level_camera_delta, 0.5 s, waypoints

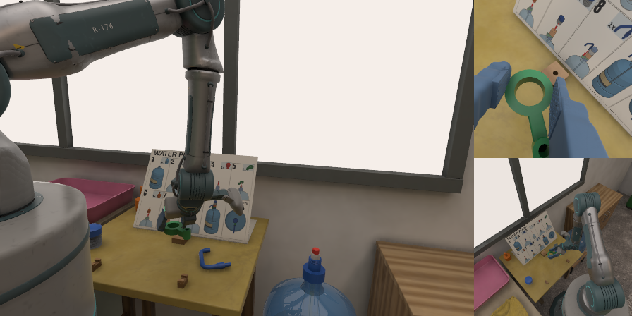R -157 370 791, -27 70 66, 93 0 37, 52. Base. Camera 465, 1 21 98, 100 -3 0

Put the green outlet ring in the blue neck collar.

R690482448499565499494 B500500500
